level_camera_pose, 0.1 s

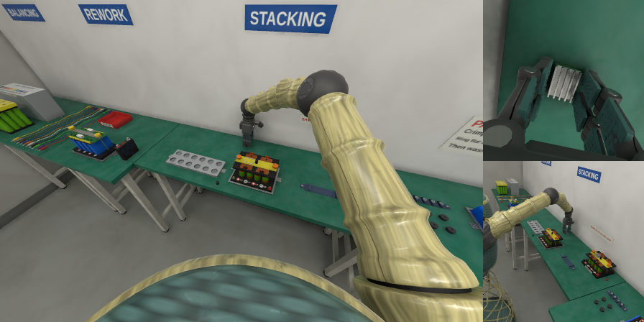R 40 618 800, 1 100 0, -33 0 -94, 38. Camera 643, 0 70 71, 100 0 0
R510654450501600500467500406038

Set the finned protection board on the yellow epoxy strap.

R510655450501600500467500406000
